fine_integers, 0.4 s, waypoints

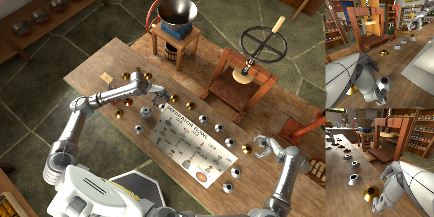R 634 -551 49, -19 46 -87, 93 36 -2, 38, tips 13 13 128, 16 88 128, 7 47 80, -11 44 71. L 661 42 33, -34 -37 -86, -75 66 2, 38, tips 13 -14 128, 16 -88 129, 7 -47 80, -11 -44 71. Base. Camera 173 -191 1155, 37 18 -91, 43 -90 0
63428,-55146,4941,-15226,-22024,-3881,3820,1306,1331,12764,1619,8802,12847,691,4739,7968,-1113,4394,7095,66146,4199,3263,11006,-23991,2718,3763,1316,-1382,12751,1581,-8807,12889,668,-4721,8009,-1058,-4357,7147,0,0,0

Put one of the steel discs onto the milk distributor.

63426,-55132,4949,-15230,-22028,-3872,3827,1289,1326,12762,1622,8799,12851,691,4726,7898,-1114,4394,7023,64922,2891,412,10989,-23998,2738,3490,1367,-1633,12394,1583,-8453,12536,669,-4722,8020,-1059,-4379,7154,-3,4,0
